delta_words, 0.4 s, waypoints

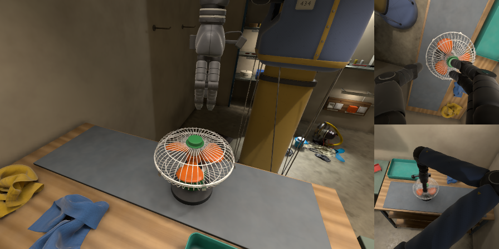R 59 182 462, 1 100 -2, -12 -2 -99, 65, tips 0 -45 177, 15 42 178, -15 43 178. Base. Camera 490, 2 51 86, 100 -4 0

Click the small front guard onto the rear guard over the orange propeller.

done
